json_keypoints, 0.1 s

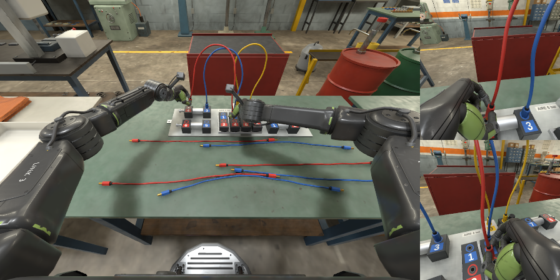R 650 -101 80, 37 42 -82, 81 -58 7, 3, tips 19 33 107, 18 58 108, 7 45 63, -10 43 55, -22 42 51. L 742 95 78, 15 -56 -82, -98 -17 -7, 3, tips 19 -33 107, 19 -58 108, 7 -45 63, -11 -44 56, -23 -42 51. Base. Head 0 49. Camera 103 0 529, 66 0 -75, 0 -100 0
{"right": {"points": [605.4, -151.9, 178.7, 641.0, -94.3, 79.0, 659.5, -107.5, 80.6], "thumb": [19.1, 33.5, 106.8], "index": [18.3, 57.9, 108.2], "middle": [6.7, 44.7, 62.6], "ring": [-10.1, 43.1, 55.2], "little": [-21.9, 42.1, 50.6]}, "left": {"points": [723.9, 161.7, 176.2, 730.6, 92.6, 77.6, 753.5, 96.6, 79.1], "thumb": [19.5, -33.1, 106.9], "index": [18.8, -57.5, 107.7], "middle": [6.5, -45.3, 62.7], "ring": [-10.6, -43.8, 55.5], "little": [-22.5, -41.9, 50.8]}, "base": [0.0, 0.0, 0.000], "head": [0.001, 0.850]}

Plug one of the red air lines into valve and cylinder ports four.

{"right": {"points": [605.6, -155.0, 175.3, 642.3, -98.3, 75.6, 658.6, -109.9, 77.0], "thumb": [19.0, 42.6, 101.9], "index": [19.6, 50.1, 104.3], "middle": [6.7, 44.7, 62.7], "ring": [-10.2, 43.0, 55.1], "little": [-21.4, 42.0, 50.8]}, "left": {"points": [725.5, 162.8, 171.4, 733.8, 94.0, 72.9, 753.4, 97.4, 74.3], "thumb": [19.9, -42.1, 102.2], "index": [20.7, -49.3, 103.7], "middle": [6.5, -45.2, 62.1], "ring": [-10.7, -44.0, 55.2], "little": [-22.1, -41.8, 51.1]}, "base": [-0.2, -0.1, 0.000]}
